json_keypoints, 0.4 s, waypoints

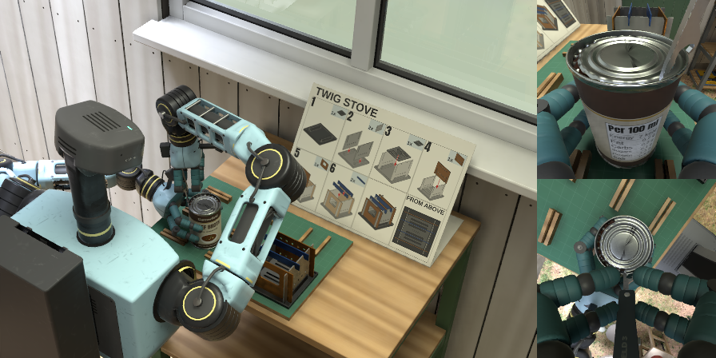R 399 58 174, 5 -9 -99, -85 -53 1, 9, tips 19 -12 109, 19 13 109, -19 13 109, -19 -13 109. L 414 38 66, 7 -96 -25, -100 -7 0, 64, tips 19 40 131, 19 -40 131, -19 -42 131, -19 42 131. Base. Camera -690 -845 1415, 64 41 -65, 56 -83 2
{"right": {"points": [393.2, 69.3, 293.7, 410.9, 66.0, 174.2, 386.5, 50.6, 174.5], "thumb": [18.6, -12.4, 109.3], "index": [18.6, 12.7, 109.3], "middle": [-18.6, 13.1, 109.3], "ring": [-18.6, -12.7, 109.3]}, "left": {"points": [405.8, 153.5, 96.4, 372.0, 34.9, 65.8, 455.7, 40.7, 65.8], "thumb": [18.8, 40.0, 131.3], "index": [18.6, -40.1, 130.9], "middle": [-18.6, -41.5, 131.5], "ring": [-18.6, 42.1, 130.7]}, "base": [0.0, 0.0, 0.000]}

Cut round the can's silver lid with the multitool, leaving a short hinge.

{"right": {"points": [389.5, 63.9, 282.5, 407.6, 63.6, 163.0, 385.9, 44.0, 163.3], "thumb": [18.6, -13.0, 108.7], "index": [18.6, 12.9, 109.4], "middle": [-18.6, -6.1, 93.2], "ring": [-18.6, 6.3, 92.9]}, "left": {"points": [406.4, 153.7, 95.3, 380.4, 35.6, 64.6, 448.8, 40.4, 64.5], "thumb": [17.8, 28.6, 130.3], "index": [19.6, -21.6, 128.9], "middle": [-17.6, -24.0, 130.0], "ring": [-17.6, 23.6, 129.2]}, "base": [0.1, 0.0, 0.000]}
